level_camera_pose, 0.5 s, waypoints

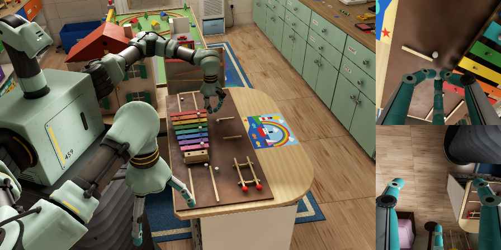R -116 565 465, 0 100 0, 35 0 93, 142, tips 0 -82 147, 71 41 147, -71 41 147. L 48 798 1201, 0 100 0, -48 0 -88, 8, tips 0 12 146, 12 -7 146, -10 -5 146. Base. Camera 863, -4 59 81, 100 7 0
R471641366500600500535500593142t500500500i500500500m500500500 L512699550500600500452500412008t500500500i500500500m500500500 B500500500

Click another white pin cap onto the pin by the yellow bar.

L498695537500600500488500401000t500487493i484509490m516509489
